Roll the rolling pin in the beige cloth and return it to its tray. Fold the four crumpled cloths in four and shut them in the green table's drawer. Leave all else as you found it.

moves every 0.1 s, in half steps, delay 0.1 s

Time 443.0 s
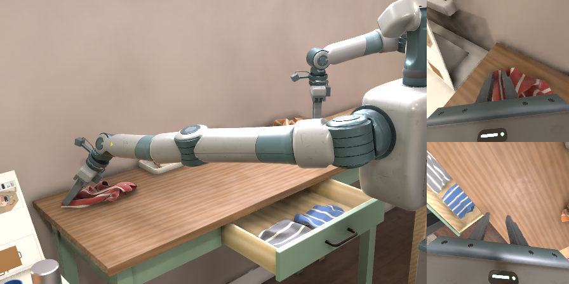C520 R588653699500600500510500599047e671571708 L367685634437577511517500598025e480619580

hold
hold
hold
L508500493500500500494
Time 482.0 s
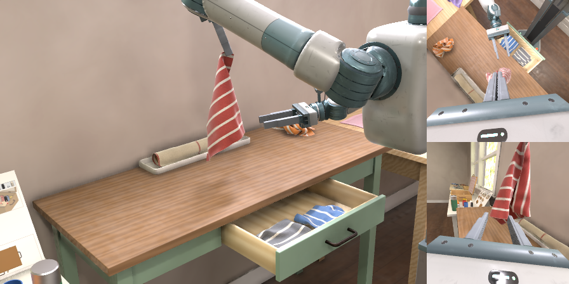C520 R533631662402511485484500599056e675603704 L508574670534594502507500400002e492519583

hold
hold
hold
hold
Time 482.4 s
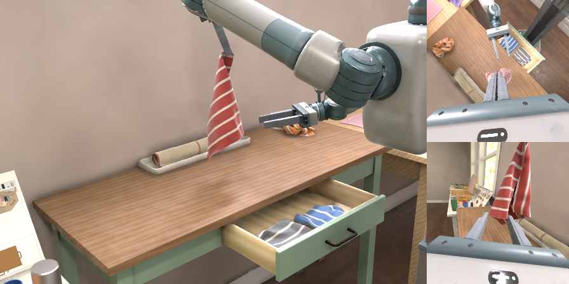C520 R533631662402511485484500599056e675603704 L508574670534594502507500400002e492519583

hold
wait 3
R495496510499492503500
R488496521499484503500
R482500535499476503500
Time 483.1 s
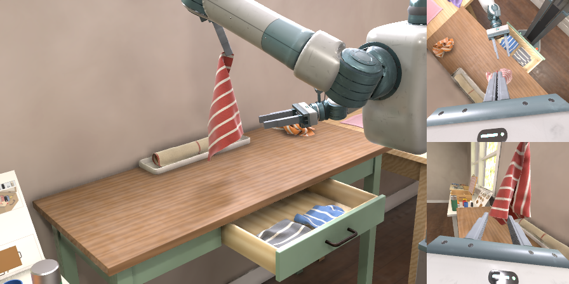C520 R533631662402510484484500599056e675603704 L508574670534594502507500400002e492519583

R480502542500470500500
R480506547500466500503e490606444
R478506549500462500500e460594450
R475504546499458503500
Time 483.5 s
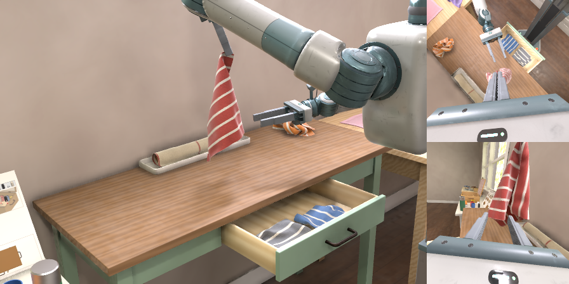C520 R529632668405510469469500595059e677616698 L508574670534594502507500400002e492519583

R474500542499454503500
R474500536499452503503
R478498528499452503500
R481500519499452503500
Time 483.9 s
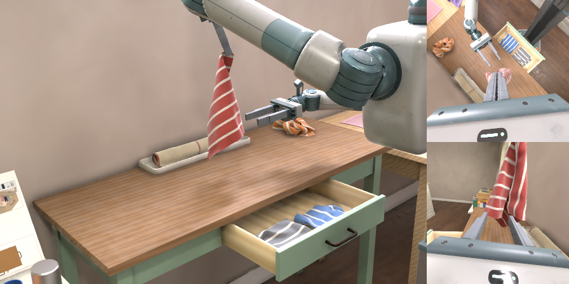C520 R525633676416509447447500585062e665624693 L508574670534594502507500400002e492519583

R485498513499452503500
R489500506499454503500
R492498501499464503500
R494500496500474500500
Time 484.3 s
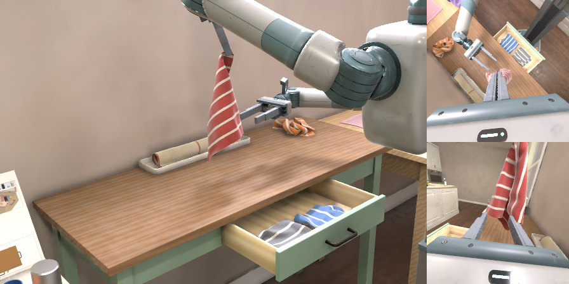C520 R522633679433507426426500567062e645621693 L508574670534594502507500400002e492519583

R492500490
R489500485e463486495
R482500477e473494494
R477500470e477498493
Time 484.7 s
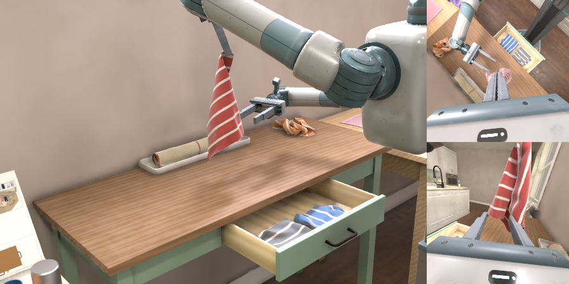C520 R520634679442506419419500558062e635618692 L508574670534594502507500400002e492519583

R475502462e477506489
R472502454e479508488
R470502447
R469500445
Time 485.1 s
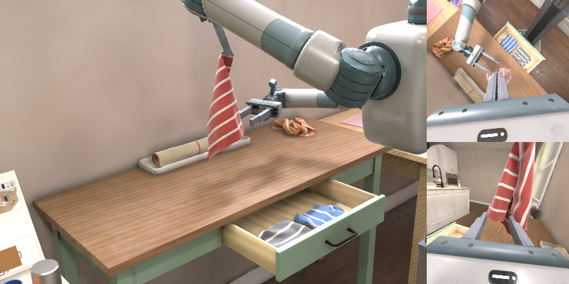C520 R516634673442507419419500558062e632619691 L508574670534594502507500400002e492519583

R473498450
R479498461
R487498475
hold
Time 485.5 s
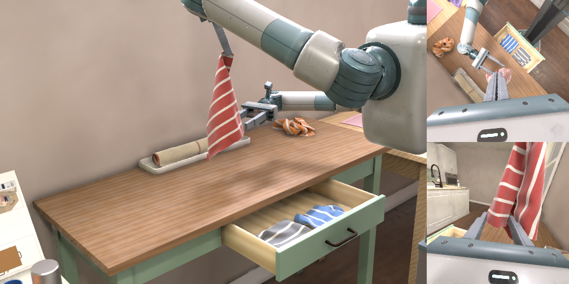C520 R512634666442507419419500558062e630621689 L508574670534594502507500400002e492519583

hold
hold
hold
hold
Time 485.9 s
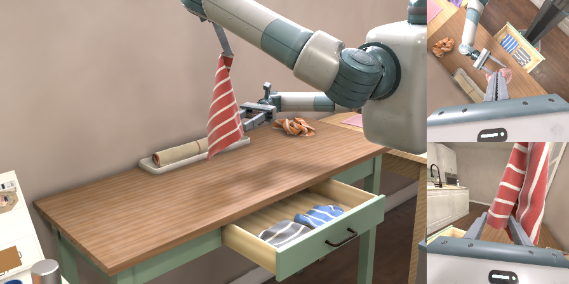C520 R511634664442507419419500559062e630621688 L508574670534594502507500400002e492519583

hold
R501498496500500500488
R500498494500500500474
hold
hold
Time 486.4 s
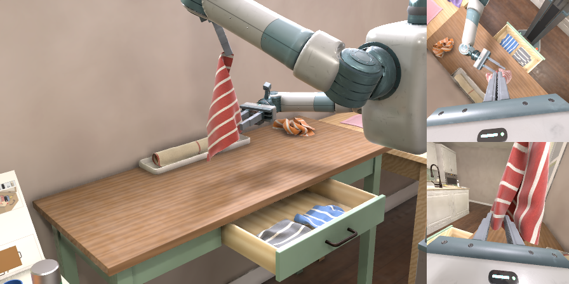C520 R511634664442507419419500559036e630621688 L508574670534594502507500400002e492519583

R501498496
R501498497500500500490
R501498497500500500490
R501498497500500500496
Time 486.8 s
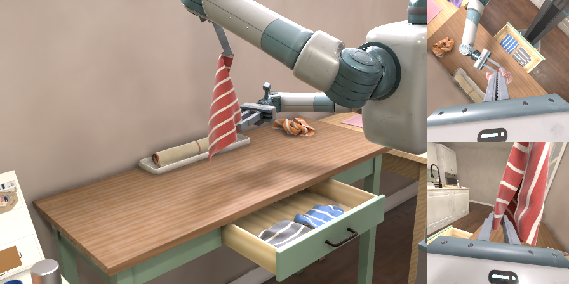C520 R510634664442507419419500559026e630621688 L508574670534594502507500400002e492519583

hold
hold
hold
R504498499501500502490
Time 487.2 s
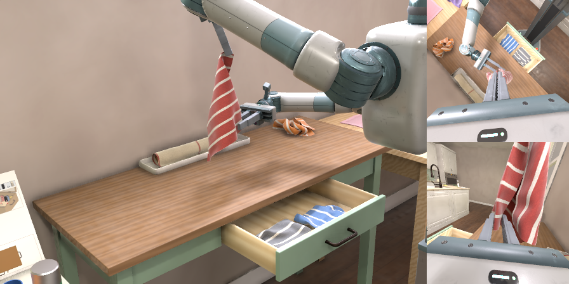C520 R510634663442507419419501559022e630621688 L508574670534594502507500400002e492519583

R504498499501500502490
R502498499500500500497
hold
R501498497
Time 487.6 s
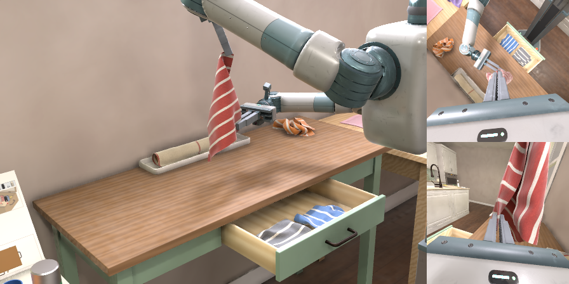C520 R510635664442506419419500559008e630621688 L508574670534594502507500400002e492519583

hold
hold
hold
hold
hold
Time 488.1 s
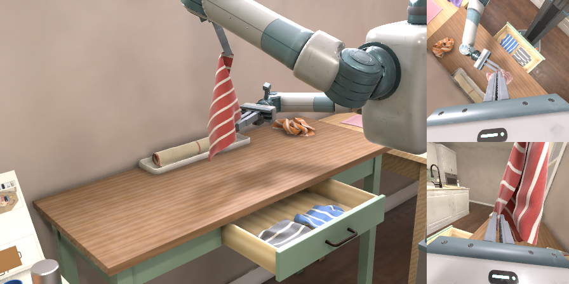C520 R510635664442507419419500559008e630621688 L508574670534594502507500400002e492519583

hold
hold
hold
hold
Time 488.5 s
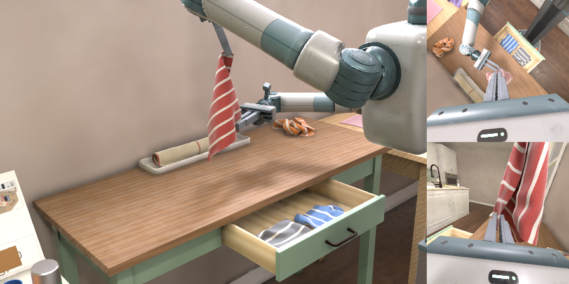C520 R510635664442507419419500559008e630621688 L508574670534594502507500400002e492519583

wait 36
R501498497500500500495
hold
hold
hold
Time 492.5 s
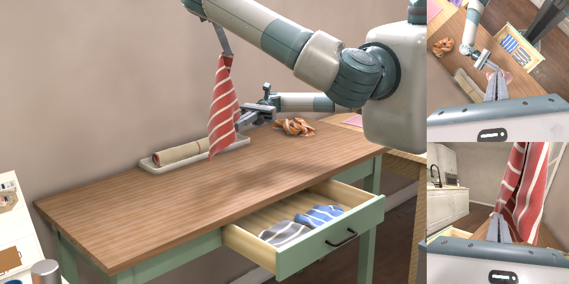C520 R510635664442507419419501558003e630621688 L508574670534594502507500400002e492519583

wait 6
R508496506504500499500 L499498496500492500500
R513496513510502497500 L494500496501484502500
R521494525516504492500 L487500494501474502500
R525492532522506491500e528460535 L482502491501466502500e490492476
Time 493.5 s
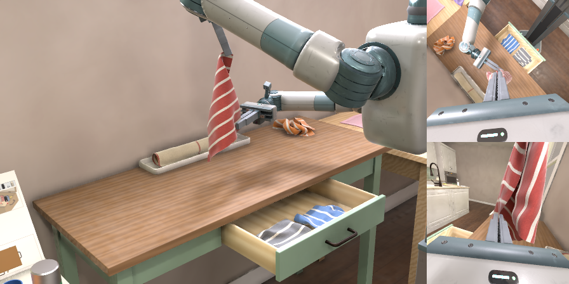C520 R511634665441509420419500559003e630621689 L507574670534594504512500401002e492519582

R529490537523506488500e534452539 L480504492501460502500
R530490539525506487500 L480506490499456503500
R530490539525506487500 L480506492499456503500
R530490539527506487500 L480508492499456503500
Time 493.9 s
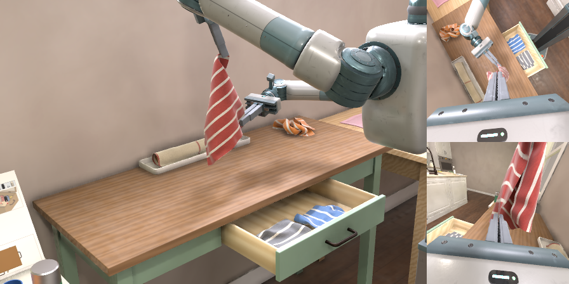C520 R515633671440523424421497561003e637614695 L504575668531594511533500406002e489516576

R529488537525506487500 L481508494501458502500
R529486537525506486500 L481508494501458502500e494490477
R527484537525506486500 L483510493500456500500e496488476
R526484536525506486500 L484510495500456500500
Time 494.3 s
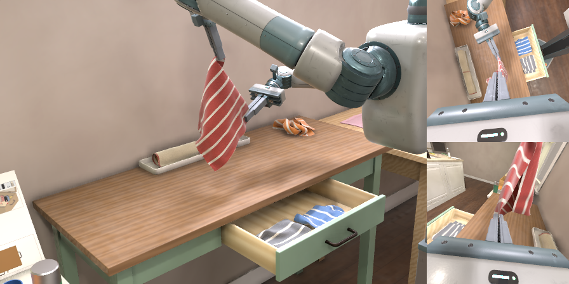C520 R520632677439538430423494563003e642607700 L500577668527595517554500416002e487514571

R526484534525506486500 L485512494498456501500
R528484533525508486500 L484514495499456503500
R526482534525508486500e520438523 L485516494499456503500
R525480532525508486500e515440520 L485516494499456503500
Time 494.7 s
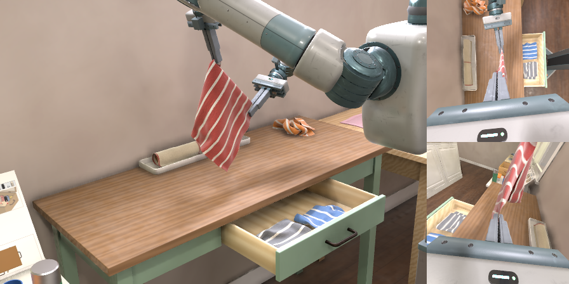C520 R523630683441552439425491565003e646598705 L498579667521595523573500432002e487512567

R523478532525508486500e513440519 L487518494498458501500e493506492
R523478530525508486500e507446515 L486518496498458501500
R523478530525508486500e504446513 L487520498500458500500
R520476529523508486500e502444512 L487520500500456500500
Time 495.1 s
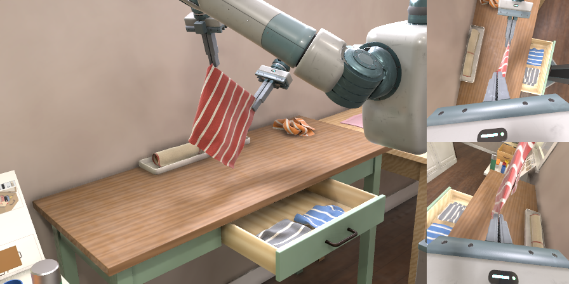C520 R527627689442564449427488567003e650588708 L495582667515595526587500451002e487511564

R520476529522508484500 L492520501498456501500
R520474529522508484500 L492520501499456503500e505500509
R520472529522510484500 L494522502498456501500e500508513
R518472528522510484500 L492526502498456501500e498512513
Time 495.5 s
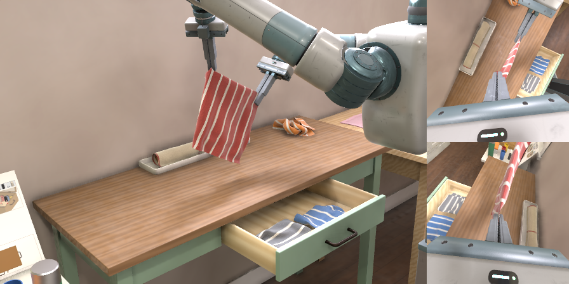C520 R530623694446574460429485569003e651579710 L493586667508596528596500474002e488509563

R517472526522510484500 L492526502498456501500e499512515
R516472524522510484500 L494528500498458501500e497516518
R516470524522510484500 L494526500498458501500e502512518
R516470524524510484500 L496526499498456501500e501514521
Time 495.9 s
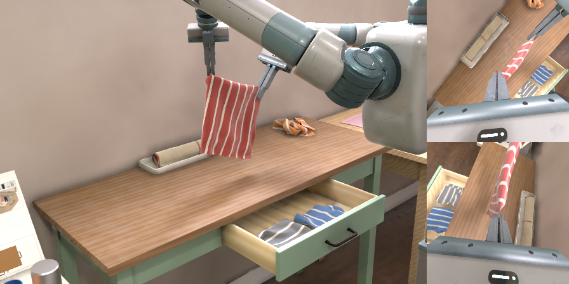C520 R533619698451583473432483571003e651570711 L492590668501596528600500498002e487510564

R514468523522510484500 L496526501498456501500e501516523
R513468521522510484500 L497528503500456500500
R511468520520510485500 L497528505500456500500
R511470520522510484500 L498528507500456500500e509512533
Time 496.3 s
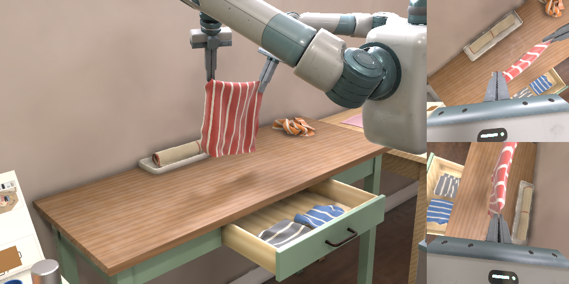C520 R535614702457589486434480572003e649562711 L491595669494596527598500522002e487512567

R509468520522510484500 L500528506498456501500e506520536
R509468520522512484500 L503530510498458501500e507522540
R506466519520512485500 L503530510497458499500e512516542
R506466519520512485500 L504530511499458498500e512518542
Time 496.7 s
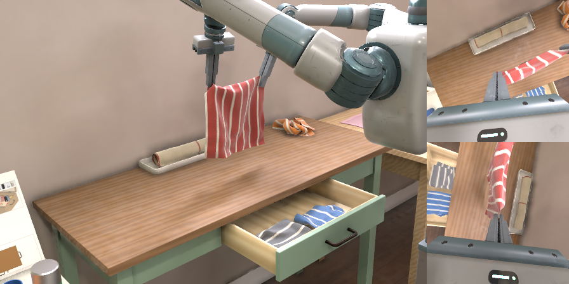C520 R536609706465594499436477574003e645554710 L491600670488596524590500545002e489513571

R505470515517510486500 L505526509500464500500e508522537
R504476511515508489500 L504518507500470500500e504526530
L503510503
L503504501500490500500
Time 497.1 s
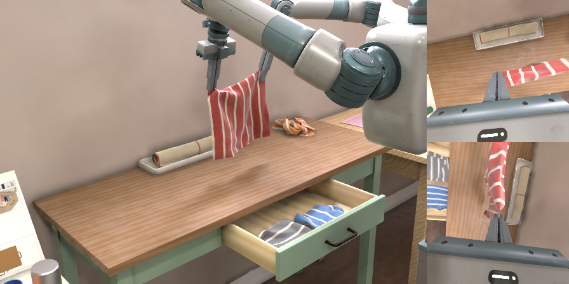C520 R536605709472595510439474575003e641548708 L491604672484597520579500561002e490515576

hold
hold
L503498497
hold
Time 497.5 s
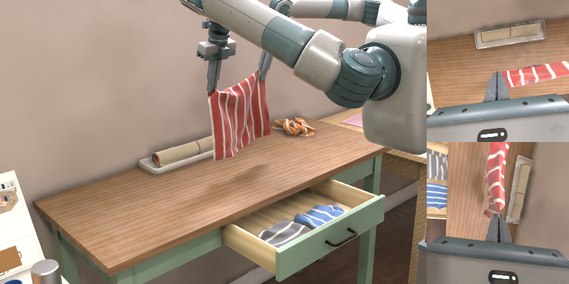C520 R536605709473596511439474575003e640547708 L491605672484597520577500563002e490516577

hold
hold
hold
hold
hold
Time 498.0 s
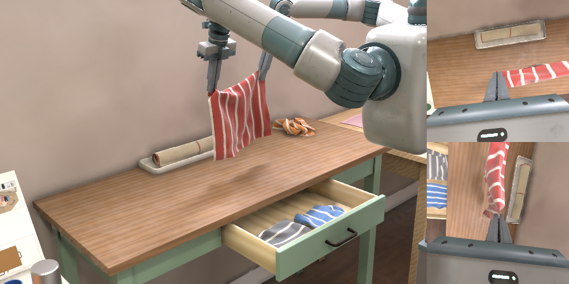C520 R536605709473596511439474575003e640547708 L491605672484597520577500563002e490516577

hold
hold
hold
R490498514503500501500 L487498513503500501500
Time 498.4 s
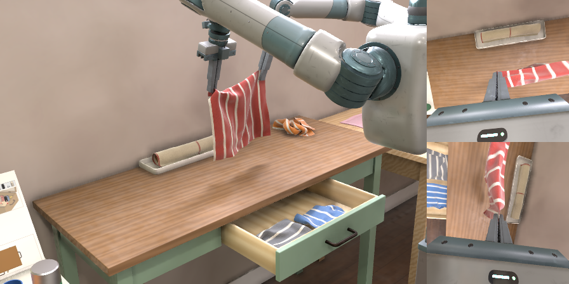C520 R536605709473596511439474575003e640547708 L491605672484597520577500563002e490516577

R475500531506500504500 L472502530506500504500
R457508554509500508500 L454508553511500507500
R445518569514502510500 L443518569514500512500
R443530571514502512500 L441528572514500512500e506544544
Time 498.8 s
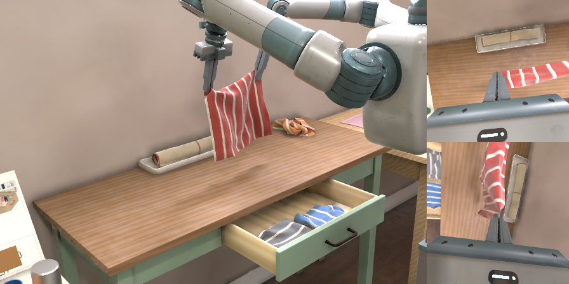C520 R532605715471595514439471574003e638548707 L487605678482596523578500563002e490518579

R448538566514502512500 L447538564514500512500e508542544
R459550554512500511500 L458552552512500511500e505548541
R471564539511500509500 L470564537511500509500e499554534
R489574516 L488574514e485566520
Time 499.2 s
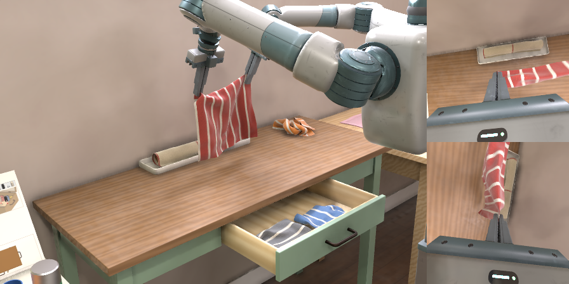C520 R524612725466592520442462572003e633552706 L478612688476593529578500563002e491524585

R504578492 L504578492e481558506
R520576472 L520576472e478550497
R529574461 L529574461e484536495
R536572455498500501500 L536572455e484536495
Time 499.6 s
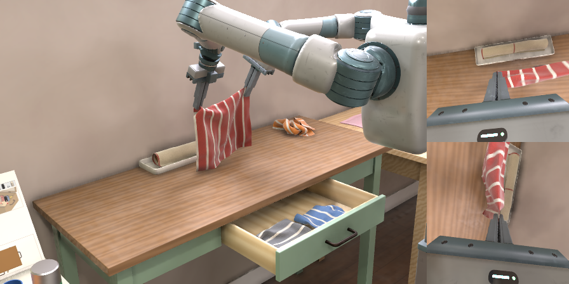C520 R524625725464590523443459571003e633559707 L478625688474591532578500563002e488532586

R538572454497500499500 L538572454499500498500e478550490
R538570454 L538570454497500497500e478552490
R536568455497500499500 L538570454
R538568450 L536568450
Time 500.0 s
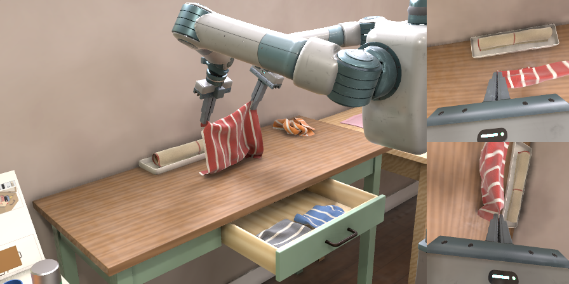C520 R530637718464591522442460571003e638565709 L484637681475592531578500563002e485538584

R540566449497500499500e518534503 L540566449497500499500
R541564446e518528503 L541564446
R541562446497500499500e515530501 L541562446497500499500e484548490
R543562446497500497500 L541562446e480558485
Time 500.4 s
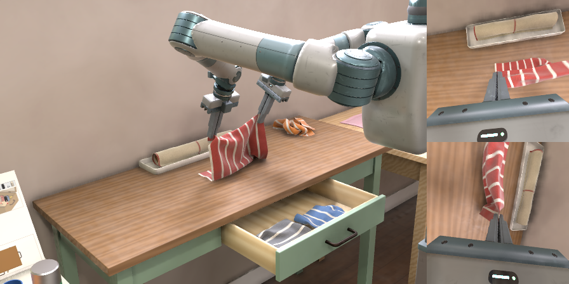C520 R536648710464591521442461572003e642570709 L490648673476592530578500563002e483543582

R543562446 L541560446
R543560446 L543562446499500496500
R543560446497500499500 L543560446
R545558445497500499500 L545558445497500497500
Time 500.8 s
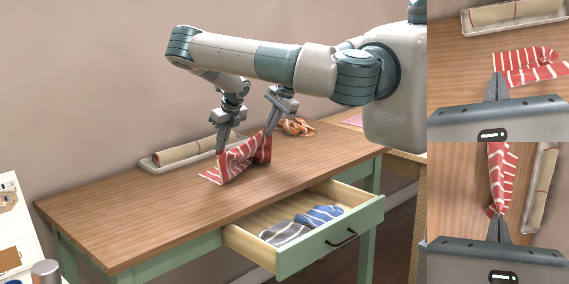C520 R542658702466592520442462572003e645576710 L497658665477593529578500563002e480551580

R546560443497500497500 L546558443
R546558441 L548558440e499538503
R547558438 L547558438497498499500e498538501
R547552438497500499500 L547554438
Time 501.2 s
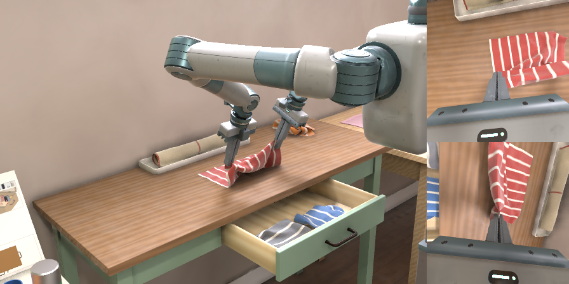C520 R550668693467592519441464573003e648582709 L504668656477593528578500563002e478558578

R548550440497500499500 L548550440497500497500
R548544442497500497500 L548544440497500497500
R546540443497500497500e513526496 L546540441495500497500
R546536441495500497500 L546536441495500497500
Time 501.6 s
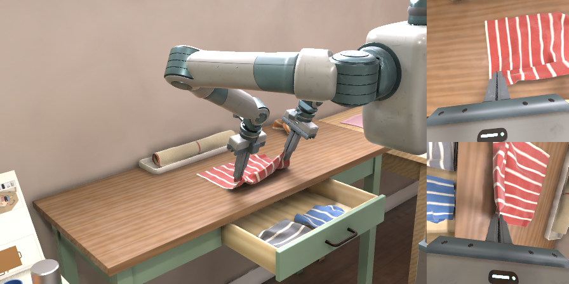C520 R557676684468593518441466573003e652589708 L512676647479594527578500563002e478564578

R545530443495500497500 L545530443495500497500
R538524450495500497500 L539524451497500497500
R531516460497500497500 L531516460497500497500
R519508475 L519508475e497522490
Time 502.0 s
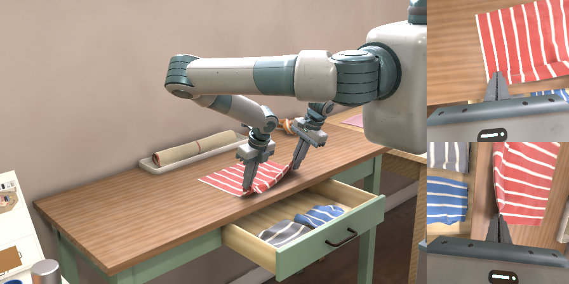C520 R564681675469594515441468574003e654593708 L519681638480595525578500563002e477570577

Le498516492
hold
hold
hold
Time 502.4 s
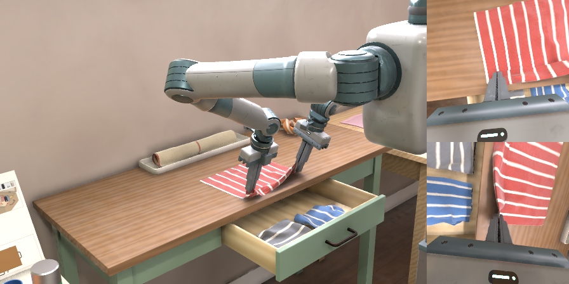C520 R566682673470594515440469574003e654594707 L520682636481595524578500563002e477572575

hold
L502498499
L503498501
hold
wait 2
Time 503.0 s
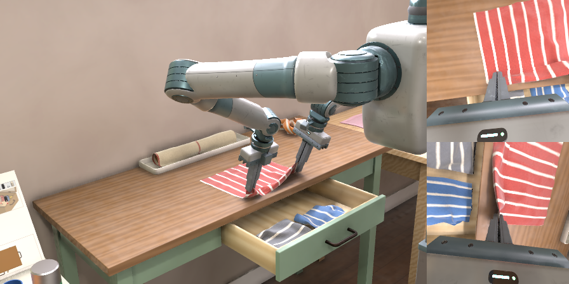C520 R566682673470594515440469574003e654594707 L520682636481595524578500563002e477573576

R503500497497500497500 L505496490494500496500
R503500497494498496500 L511496482489498491500
R505500496492498494500 L515496474483498487500
R505500496491498492510 L516496472482498485500e501480504
R505502496491500492507 L518498471482500485500
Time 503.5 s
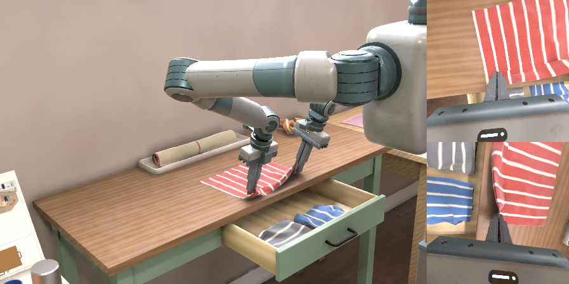C520 R566682673472595512439472574003e654593707 L522681635484597519578500563002e477571576

R504502494492500494512 L517500469483500487500
R503502495494500494500 L520500470483500487500
R503502495494500496519 L517502469483500487500
R503502495494500496500 L518502471483500487500
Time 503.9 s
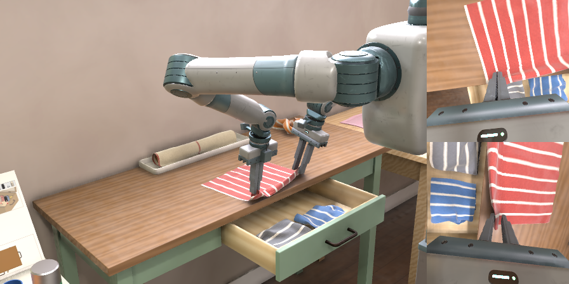C520 R567683673475597508438478576020e654593708 L524682630492599510578500563002e477569576

R504502494494500496500 L517504474483500487510
R509502489494500494500 L517502480486500490508
R515500482492500494503 L514502485489500491513
R522500472492500494500 L512500486491500492500
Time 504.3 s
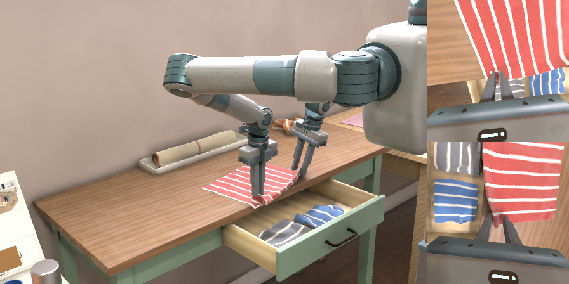C520 R567683672478597505438482576030e653592708 L527682626499600501578500563011e477568576

R529500465492500494500 L509500489491500492518
R532500458491500492500 L509500489492500494500e501498504
R532500458491500492503 L510500486492500494505e501498504
R533498460491500492500 L511496484e501494504
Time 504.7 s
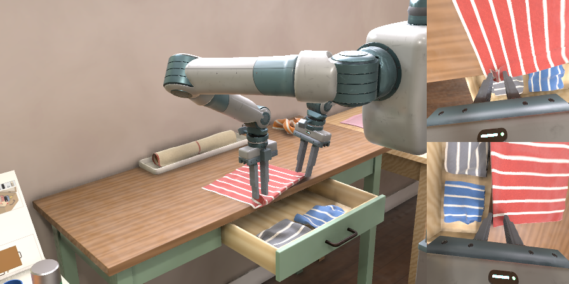C520 R571684667481598500437488577033e654593708 L528683624503600496578500563030e477569576

R532496462492500494500 L513492481497500497505
R530492463492500494500 L514484479
R528488463492500494504 L515478474500500500505
R524486469493500492500 L513474477
